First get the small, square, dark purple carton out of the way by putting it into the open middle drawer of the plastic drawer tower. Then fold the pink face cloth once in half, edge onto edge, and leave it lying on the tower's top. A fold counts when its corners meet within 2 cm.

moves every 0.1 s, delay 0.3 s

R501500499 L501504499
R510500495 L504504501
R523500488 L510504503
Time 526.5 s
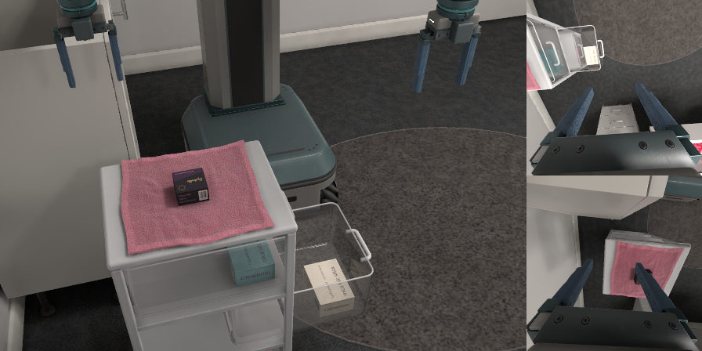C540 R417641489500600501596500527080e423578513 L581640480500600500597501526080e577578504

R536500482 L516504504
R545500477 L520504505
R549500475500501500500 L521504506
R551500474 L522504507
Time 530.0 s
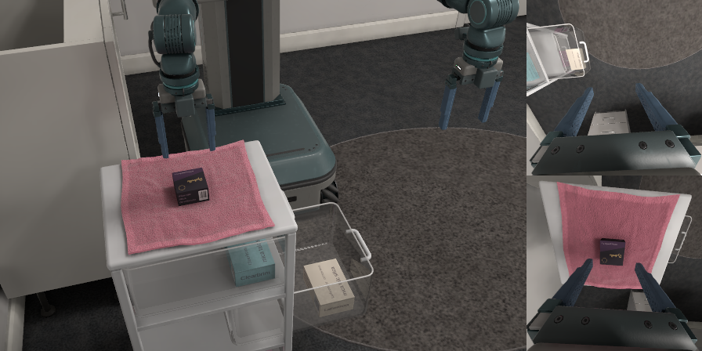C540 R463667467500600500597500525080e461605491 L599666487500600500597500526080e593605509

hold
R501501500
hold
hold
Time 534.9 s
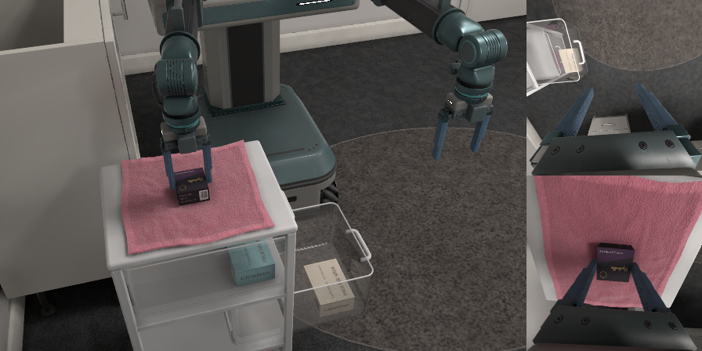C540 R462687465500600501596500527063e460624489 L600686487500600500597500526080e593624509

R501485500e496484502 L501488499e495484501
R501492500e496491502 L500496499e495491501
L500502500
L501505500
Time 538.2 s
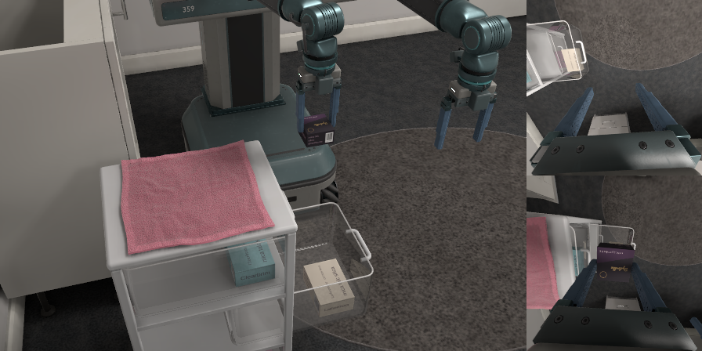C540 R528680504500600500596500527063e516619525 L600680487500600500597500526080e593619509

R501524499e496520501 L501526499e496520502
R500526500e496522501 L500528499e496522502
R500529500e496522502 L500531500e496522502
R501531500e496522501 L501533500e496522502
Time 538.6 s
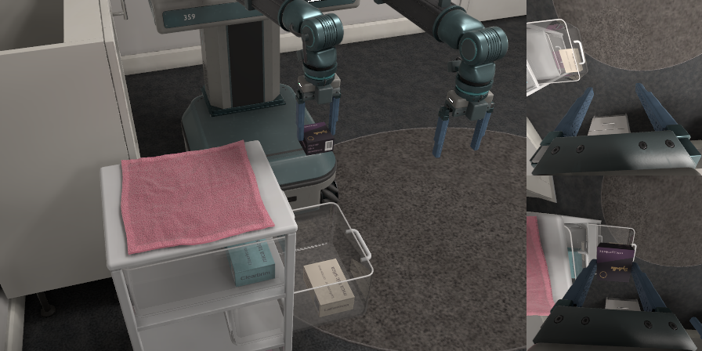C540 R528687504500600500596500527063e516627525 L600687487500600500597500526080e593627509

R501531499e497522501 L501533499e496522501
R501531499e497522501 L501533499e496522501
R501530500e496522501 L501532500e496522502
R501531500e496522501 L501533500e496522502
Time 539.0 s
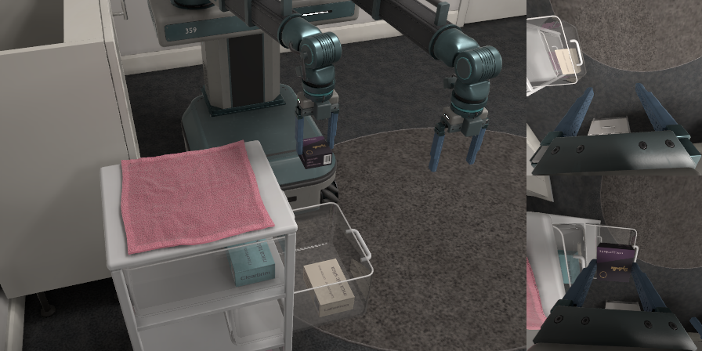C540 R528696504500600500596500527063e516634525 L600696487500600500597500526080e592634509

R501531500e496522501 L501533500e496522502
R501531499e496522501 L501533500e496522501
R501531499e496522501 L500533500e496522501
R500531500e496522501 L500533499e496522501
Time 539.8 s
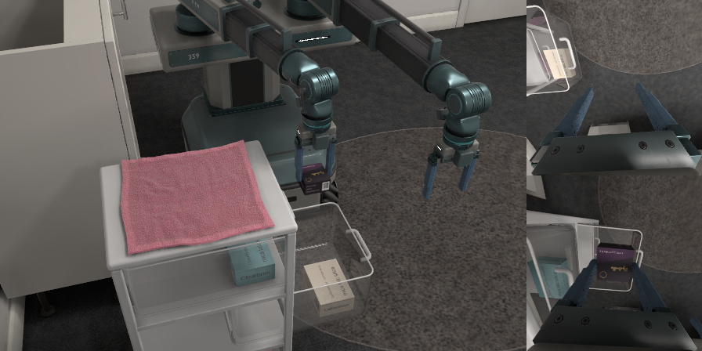C540 R528717504500600500596500527063e515657525 L600717487500600500597500526080e592657509

R501531500e497522501 L501533500e496522502
R501531500e497522501 L500533500e496522501
R500531499e497522501 L500533500e496522501
R500531499e496522501 L501533499e497522501
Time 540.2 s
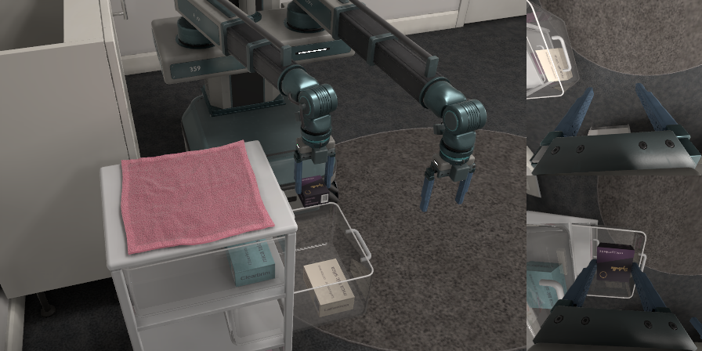C540 R528727504500600500596500527063e515667525 L600727487500600500597500526080e592667509

R501531500e497522501 L501533499e497522501
R501531500e497522501 L501533500e497522501
R501530500e497522501 L500532500e496522502
R500531500e497522501 L500533500e497522501
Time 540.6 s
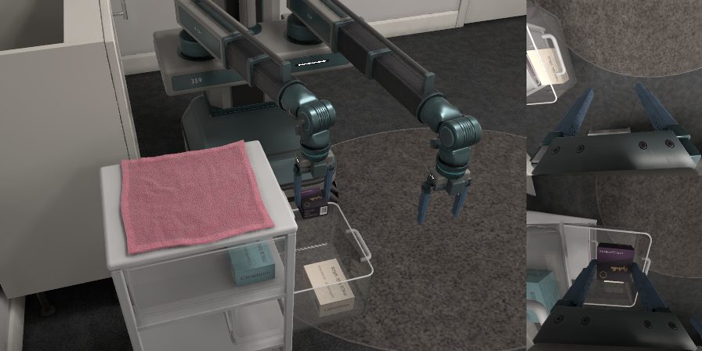C540 R528736504500600500596500527063e515674525 L600736487500600500597500526080e592674509

R500530500e497522501 L500532500e497522501
R500531499e497522501 L501533500e497522501
R501530499e497522501 L501532499e497522501
R501531500e497522501 L501533499e497522501
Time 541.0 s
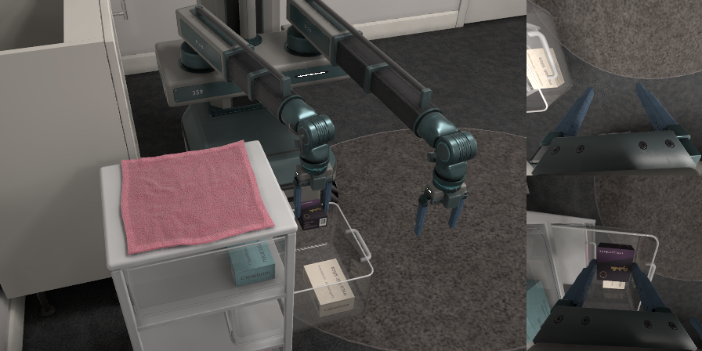C540 R528746504500600500596500527063e515684525 L600746487500600500597500526080e592684509

R501531500e497522501 L500533500e497522501
R500531500e497522501 L500533500e497522502
R500530500e497522501 L501532500e497522501
R500529500e497522501 L501531500e497522501
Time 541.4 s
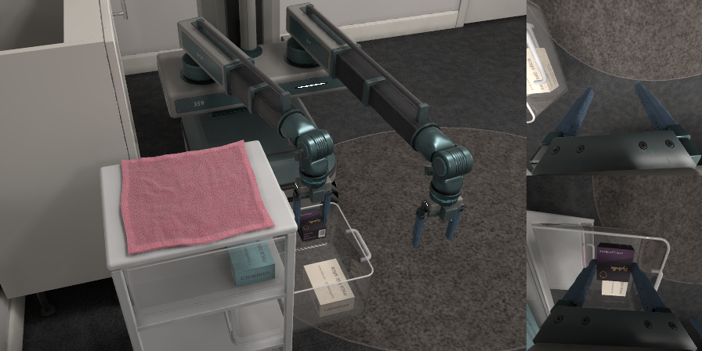C540 R528756504500600500596500527063e515694525 L600756486500600500597500526080e592694509

R501527500e498522501 L501529500e497522501
R501524500e498521501 L500526499e497521501
R501519500e498516501 L500521499e497516501
R500513499e497510500 L500515500e497510501
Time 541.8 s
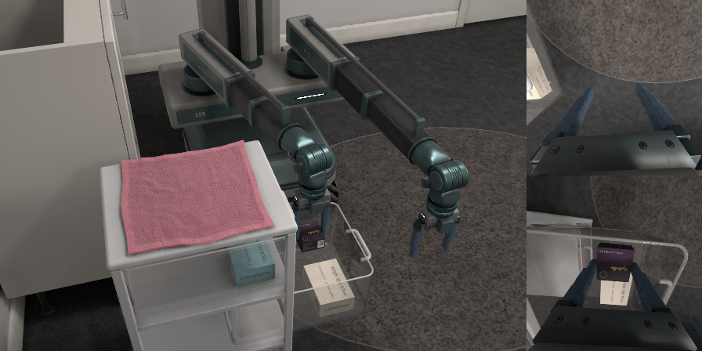C540 R528767504500600500596500527063e515707525 L600767487500600500597500526080e592707509

R500508499e497506500 L500510500e497506502
hold
hold
L501504500
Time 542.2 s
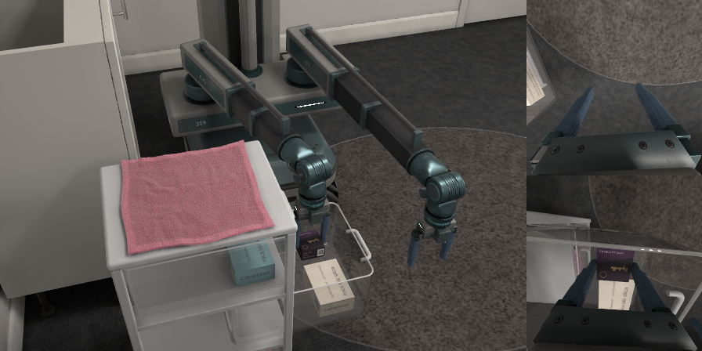C540 R528774504500600500596500527063e515712525 L600773486500600500597500526080e592712509

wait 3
R501506500e498504501 L500508500e497504501
R501514500e498512501 L500516500e497512501
R500522500e497519501 L500524500e497519501
R500525500e497522501 L501527500e497522501
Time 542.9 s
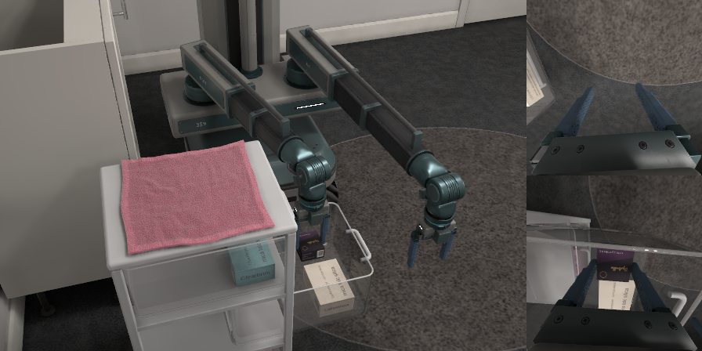C540 R528774504500600500596500527063e515712525 L600774487500600500597500526080e592712509

R500522500e497519501 L501524499e498519501
R500514500e498512501 L501516499e498512501
L500508500
hold
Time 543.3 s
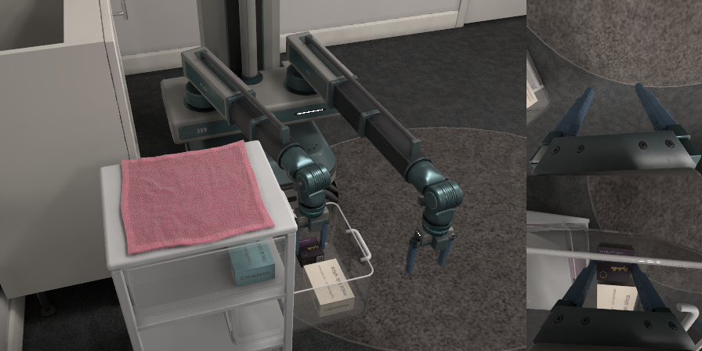C540 R528781504500600500596500527063e515719525 L600781487500600500597500526080e592719509

hold
hold
R501502500500500500515
hold
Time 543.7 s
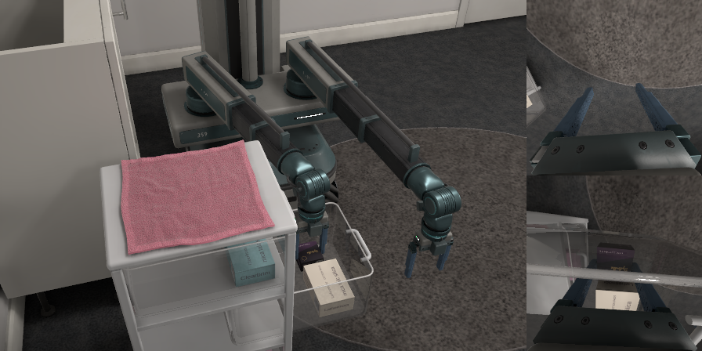C540 R528784504500600500596500527063e515722525 L600784487500600500597500526080e592722509

hold
hold
hold
hold
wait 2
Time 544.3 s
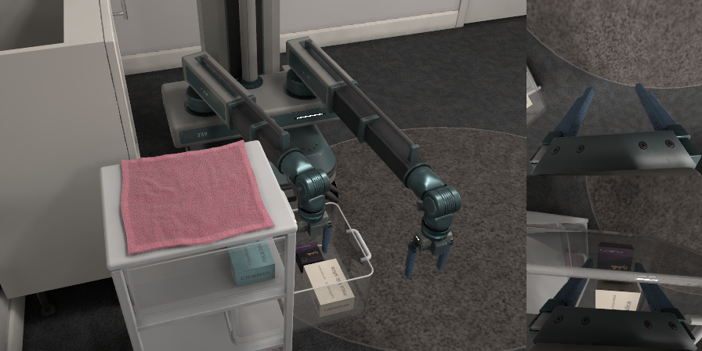C540 R528784504500600499596500527078e515722525 L600784487500600500597500526080e592722509

L500504500
R500500500 L500501500
R500496499e498493500 L500498500e497493501
R500492499e498490500 L501494500e498490501
R501489500e498487500 L501491499e498487501
R501486500e498484501 L501488499e498484501
R500483500e498481501 L500485500e497481501
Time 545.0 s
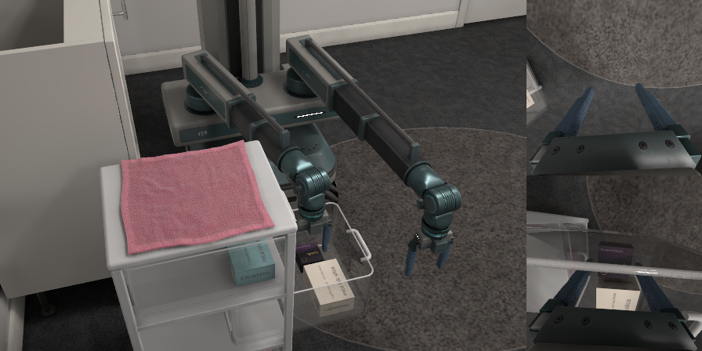C540 R528782504500600499596500527078e515721525 L600782487500600500597500526080e592721509

R500480500e497479501 L500482500e497479502
R500477500e498478501 L500479500e497478501
R501475500e498478501 L500477500e497478501
R501474500e498478501 L501476500e497478501
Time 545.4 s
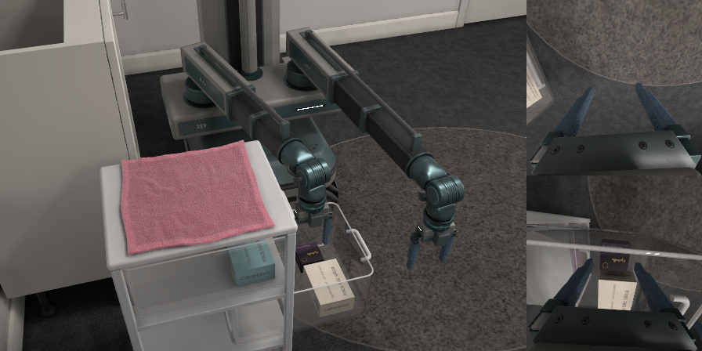C540 R528775504500600499596500527078e515714525 L600774487500600500597500526080e592714509

R500474500e498478500 L501476500e497478501
R500474499e497478500 L501476500e497478501
R500473499e497478500 L500475500e497478501
R501474500e498478501 L500476499e497478501
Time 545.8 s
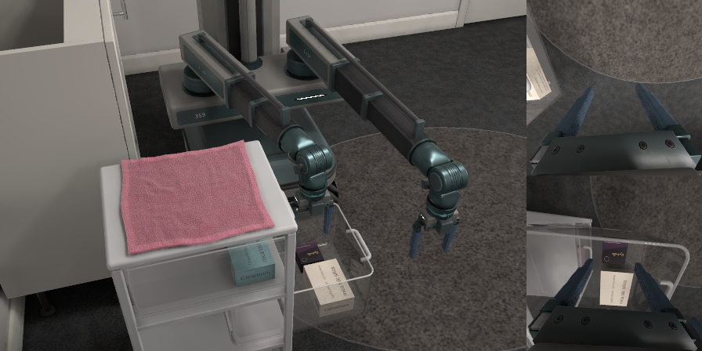C540 R528765504500600499596500527078e515704525 L600764487500600500597500526080e592704509

R501474500e498478501 L500476499e497478501
R501474500e497478501 L501476500e497478501
R500474500e497478501 L501476500e497478502
R500474500e497478501 L501476500e497478501
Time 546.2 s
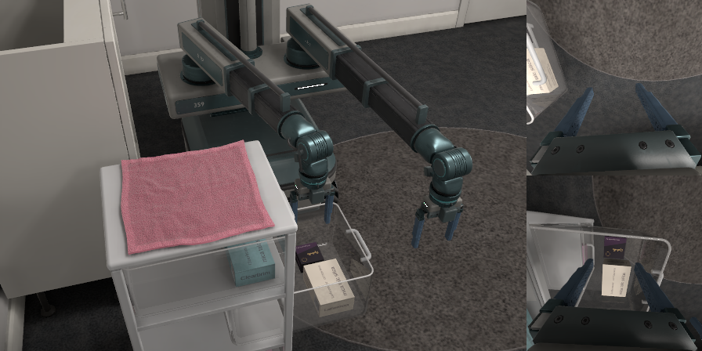C540 R528755504500600499596500527078e515694525 L600754486500600500597500526080e592694509

R500474499e497478501 L500476500e497478501
R501473499e497478501 L500475500e497478501
R501473500e497478501 L501475499e497478501
R501474500e497478501 L501476499e497478501
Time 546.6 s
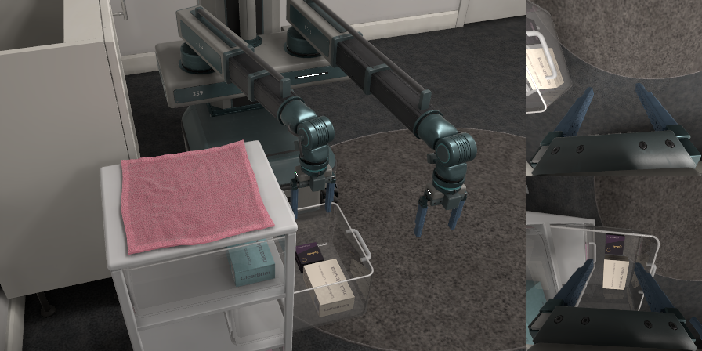C540 R528743504500600499596500527078e515681525 L600743487500600500597500526080e592681509

R500474500e497478501 L501476500e497478502
R500474500e497478501 L500475500e496478502
R501473500e497478501 L500475500e496478502
R501473499e497478501 L501475500e496478501
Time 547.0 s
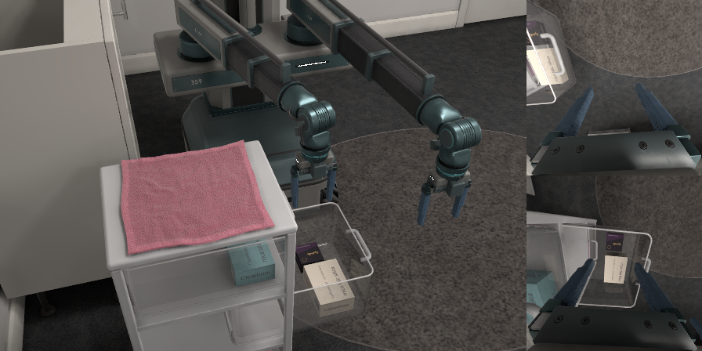C540 R528735504500600499596500527078e515674525 L600734486500600500597500526080e592674509

R501473499e497478501 L501475500e497478501
R500473500e497478501 L501475499e497478501
R500473500e497478501 L501475499e496478501
R501474500e497478501 L501476500e496478502
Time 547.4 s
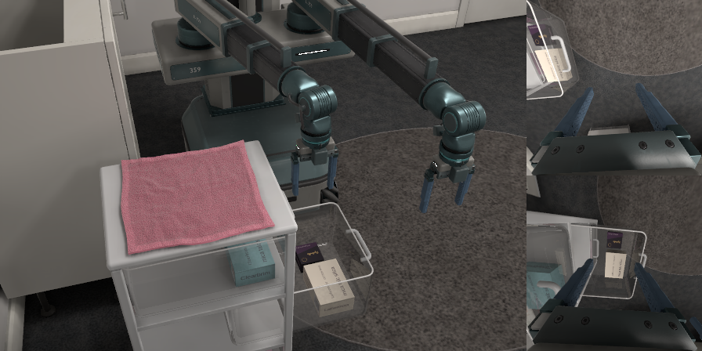C540 R528723504500600499596500527078e515661525 L600723487500600500597500526080e592661509

R501475499e497478501 L500476500e496478502
R501474500e497478501 L500476500e496478502
R501474500e497478501 L501476499e496478501
R501474500e497478501 L501476499e497478501
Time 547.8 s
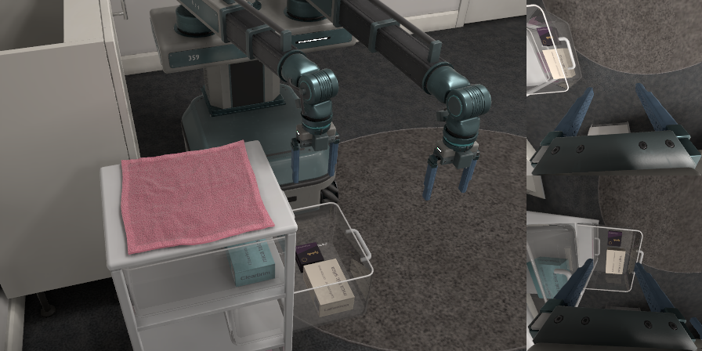C540 R528715504500600499596500527078e515654525 L600714487500600500597500526080e592654509

R501474499e496478501 L501476500e496478502
R500474499e496478501 L501476500e496478502
R500474500e496478501 L501475500e496478502
R501474500e496478501 L501476500e496478501
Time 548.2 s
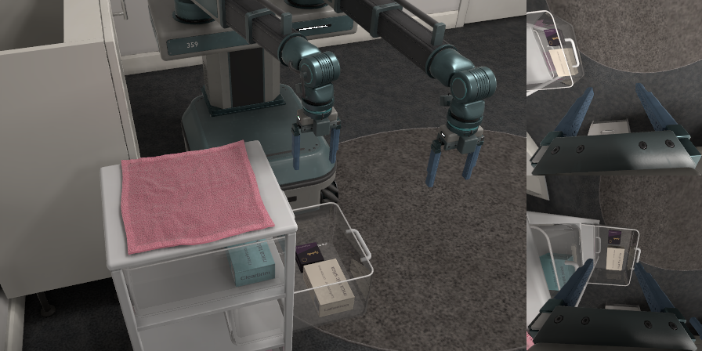C540 R528703504500600499596500527078e516641525 L600703487500600500597500526080e592641509

R501474500e497478501 L501476500e496478502
R501476499e497478501 L501478499e496478501
R501479499e497478501 L500481499e496478501
R501484499e496481501 L500485499e496481502
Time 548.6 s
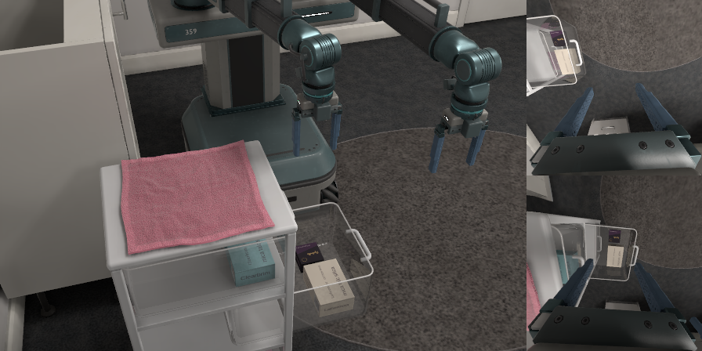C540 R528693504500600499596500527078e515631525 L600693487500600500597500526080e593631509

R501489500e496487501 L501491500e496487502
R501495500e496492502 L501497500e496492502
R501498500e496496501 L501500500e496496502
hold
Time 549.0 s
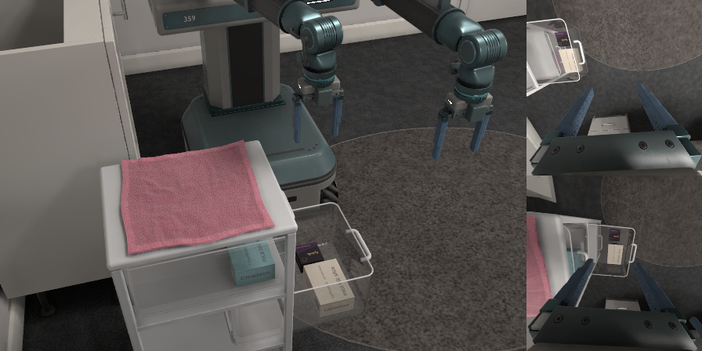C540 R528685504500600500596500527078e516623525 L599685487500600500597500526080e592623509

L501504499
hold
hold
R495502492500505500460
R488502484500510500460
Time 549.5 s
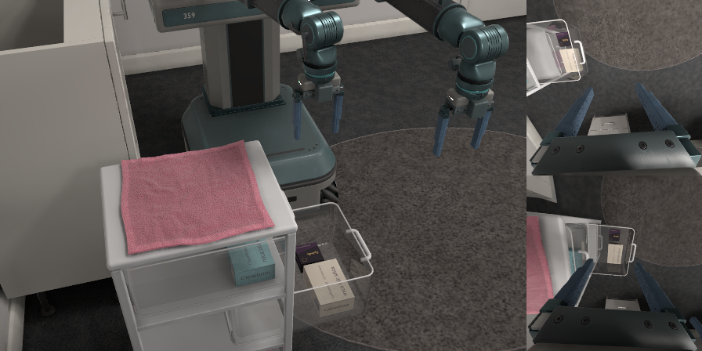C540 R528684504500600499596500527078e516622525 L600684487500600500597500526080e593622509

R484502478500514500460
R481502475500516500500
R480502473500517500500
R480502473500518500460
R481502473500518500500
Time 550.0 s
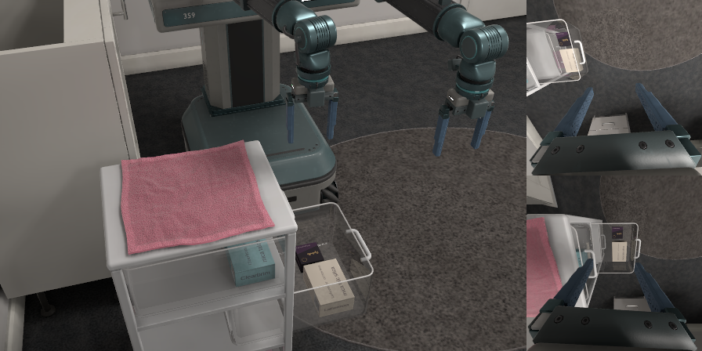C540 R523684498500600499599500514077e512622520 L600684487500600500597500526080e593622509

R480502473500517500500
R479502473500517500500
R480502473500517500500
R481502473500517500500
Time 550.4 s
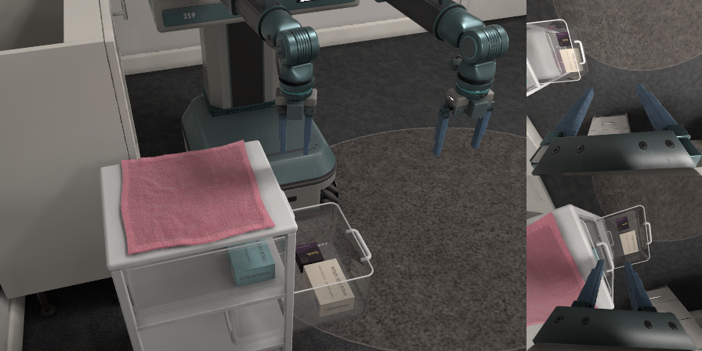C540 R513684485500600500599500484038e503622506 L600684487500600500597500526080e593622509

R480502473500518501500
R480502473500518501500
R480502473500517500500
R480502473500517500500
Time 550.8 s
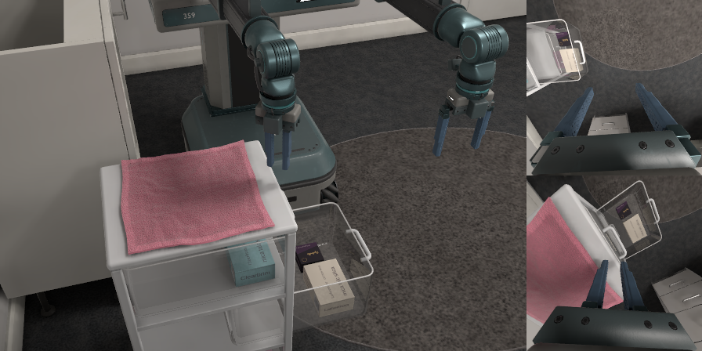C540 R504684473500600500591500459022e496622495 L600684487500600500597500526080e593622509

R480502473500517500500
R481502473500517500500
R480502473500517500500
R480502473500518500500
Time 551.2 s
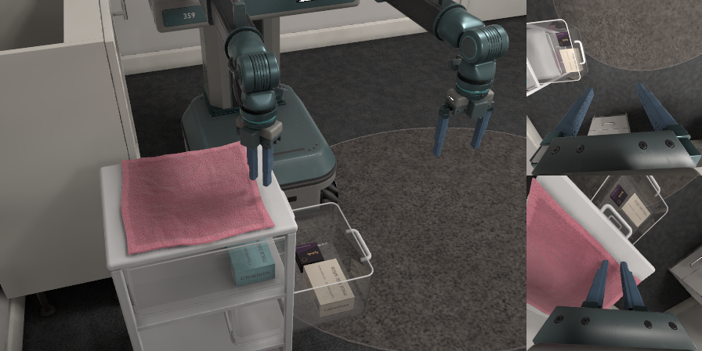C540 R496684463500600500579500439022e490622486 L600684487500600500597500526080e593622509

R480502473500518500500
R481502473500517500500
R480502474500517501500
R480502473500517501500
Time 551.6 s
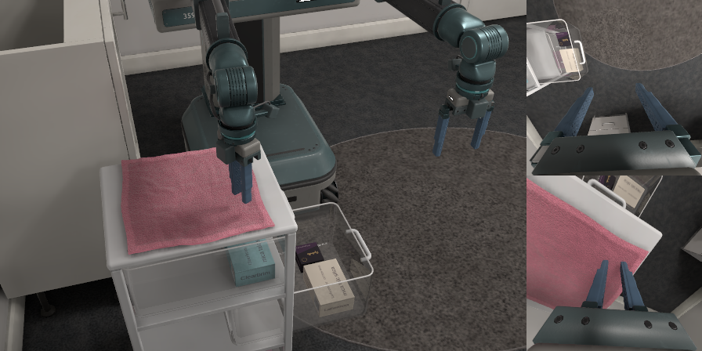C540 R487684451500600500560500420022e482622475 L600684487500600500597500526080e593622509

R480501474500517500500
R484501478500514500500
R488501484500510500500
R494501491500505500500
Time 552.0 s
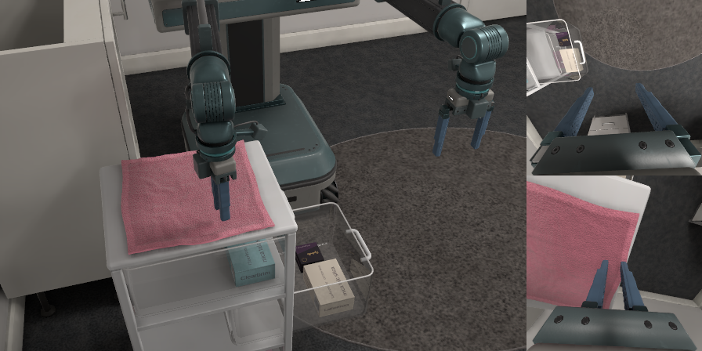C540 R477684438500600501535501406022e473622461 L600684487500600500597500526080e593622509

R499501497499502500500
hold
hold
hold
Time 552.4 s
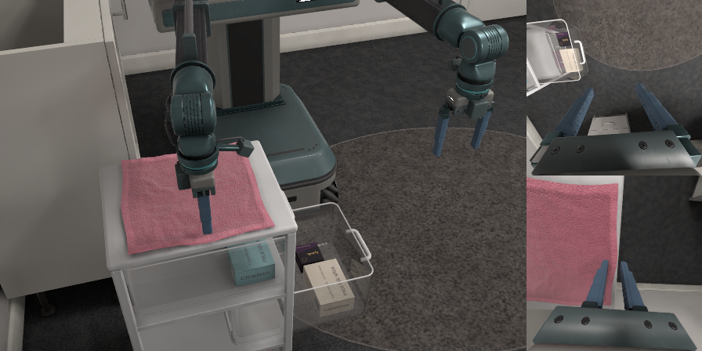C540 R473684432500600501522501403022e469622457 L600684487500600500597500526080e593622509

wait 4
R500501498
R500501496501500501500
hold
hold
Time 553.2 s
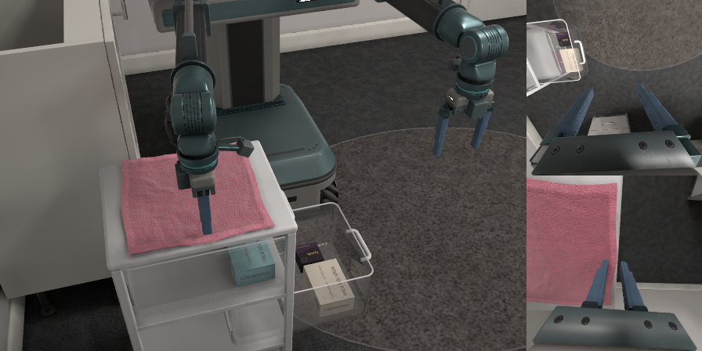C540 R473684433500600500522500402022e470622457 L600684487500600500597500526080e593622509

hold
R500504499 L501506500
R500510499e495509501 L501513500e496509501
R501519499e496517501 L501521499e496517501
R501524500e496521502 L501526499e495521501
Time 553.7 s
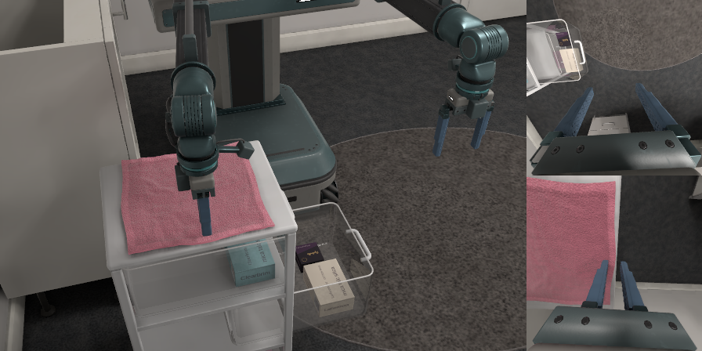C540 R472684432500600501522501402022e470622456 L600684487500600500597500526080e593622509

R501522500e496521502 L501525499e495521501
R501516500e496514501 L501518500e495514502
L500510500
R501503499
